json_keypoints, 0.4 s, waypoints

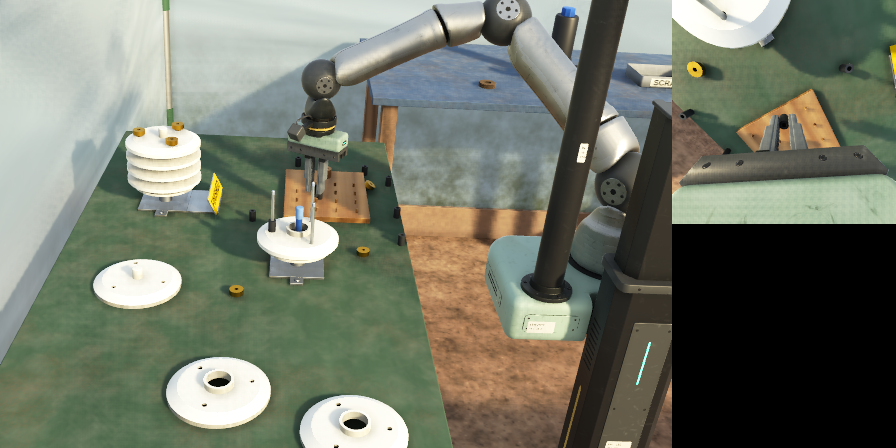R 217 558 81, 0 0 -100, 43 90 0, 13. Base. Camera -1235 608 774, 88 -6 -47, -3 -100 6
{"arm": {"points": [217.5, 557.1, 200.6, 210.3, 542.8, 80.6, 224.4, 572.4, 80.7]}, "base": [0.0, 0.0, 0.000]}

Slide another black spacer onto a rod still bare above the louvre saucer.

{"arm": {"points": [139.1, 562.7, 277.0, 131.3, 557.3, 157.0, 148.2, 568.4, 157.1]}, "base": [-0.1, 0.0, 0.000]}
